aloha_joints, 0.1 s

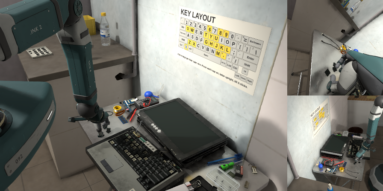R joints -76 76 102 -36 -8, 170 491 22, 9 0 -100, 13 99 1, 14, tips 17 26 107, 17 68 108, 6 44 74. Torso joints 753. Base. Camera 387 -313 695, -4 86 -51, 100 5 0
[-1.330, 1.325, 1.781, -0.624, -0.141, 0.15, 0.017, 0.026, 0.107, 0.017, 0.068, 0.108, 0.006, 0.044, 0.074, 0.753, 0.000, 0.000, 0.000]

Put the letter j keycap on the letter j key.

[-1.344, 1.368, 1.745, -0.632, -0.137, 0.15, 0.017, 0.026, 0.107, 0.017, 0.068, 0.107, 0.006, 0.044, 0.074, 0.753, 0.000, 0.000, 0.000]
